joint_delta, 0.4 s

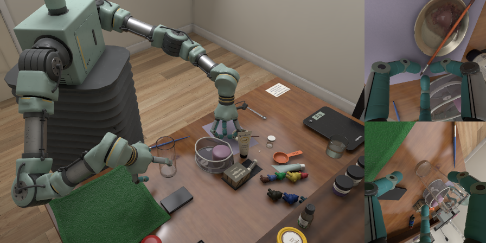R joints 1 48 13 123 119 -113 4, 384 -317 104, 28 52 -80, 42 69 59, 92, tips 0 -54 146, 47 27 146, -47 27 147. L joints 73 -4 -88 39 -115 79 -6, 615 -74 12, 3 -28 -96, 91 -39 14, 19, tips 0 18 132, 15 -9 132, -15 -9 132. Torso joints 318. Camera 599 -945 862, -13 74 -66, 99 14 -4

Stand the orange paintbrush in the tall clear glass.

R500500500500500500500501t500500500i500500500m500501500 L501503500505499501503493t500496500i497502500m504502500
